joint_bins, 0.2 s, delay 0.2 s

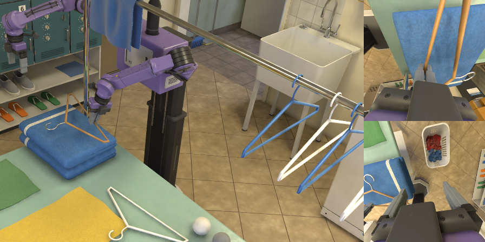R joints 137 1 1 57 28 -96 30, 625 -247 321, 0 0 -100, 0 -100 0, 94. L joints 136 34 37 115 -47 -46 142, 481 115 165, 16 -26 -95, 95 -22 22, 8. Torso joints 831. Camera 1505 1490 1335, -64 -54 -55, -70 71 11

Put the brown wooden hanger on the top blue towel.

128 128 128 128 128 128 128 255 128 128 128 128 128 128 128 1 128
